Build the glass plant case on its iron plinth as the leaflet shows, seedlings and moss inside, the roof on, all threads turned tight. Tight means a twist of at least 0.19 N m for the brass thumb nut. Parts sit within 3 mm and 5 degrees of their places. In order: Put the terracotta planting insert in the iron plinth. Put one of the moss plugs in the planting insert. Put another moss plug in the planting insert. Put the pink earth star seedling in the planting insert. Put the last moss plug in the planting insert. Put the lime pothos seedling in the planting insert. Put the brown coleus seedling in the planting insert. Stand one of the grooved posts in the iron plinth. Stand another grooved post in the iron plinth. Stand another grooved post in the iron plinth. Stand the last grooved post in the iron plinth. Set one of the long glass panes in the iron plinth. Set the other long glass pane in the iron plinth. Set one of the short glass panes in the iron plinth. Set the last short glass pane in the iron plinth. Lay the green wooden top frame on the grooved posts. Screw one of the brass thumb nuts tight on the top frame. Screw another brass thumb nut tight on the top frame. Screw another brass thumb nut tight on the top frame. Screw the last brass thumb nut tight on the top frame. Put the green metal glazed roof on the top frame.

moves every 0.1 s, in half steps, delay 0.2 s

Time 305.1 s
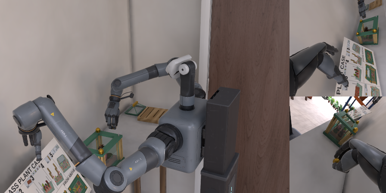C523 R453726681500600501474501403017t517528623i525560624m506562625r487542557e539652711 L394671531500600500536500407096t517513622i529394623m506393625r482393621e465679489

R521438401499452499500e466478480
R520442399499450499500e456480475
R520446396499450499500e451480469
R520458402499452499500e450484467
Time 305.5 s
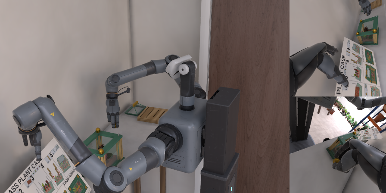C523 R458711656499600501516501401017t517528624i525560624m506562625r486542557e532647707 L394671531500600500536500407096t517513622i529394623m506393625r482393621e465679489

R518474409499456499500e446506473
R514492429500464500500e453520480
R508508458500478500500
R505510479497490500500
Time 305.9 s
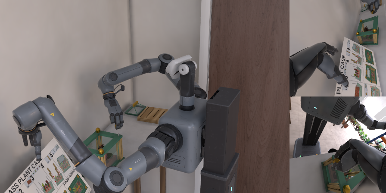C523 R461705636499600501548501412017t517528624i525560624m506562625r486542557e521647701 L394671530500600500536500407096t517513622i529394623m506393625r482393621e465679489

hold
R501500499
R500500500500500500500
hold
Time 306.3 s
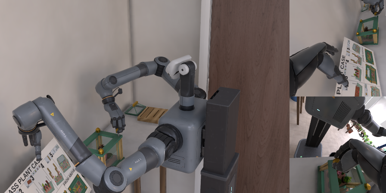C523 R462706633499600500552500414017t517528624i525560624m506562625r486542557e519648700 L394671531500600500536500407096t517513622i529394623m506393625r482393621e465679489

R500502500
R500504500
R500506500
R501508501500500503500
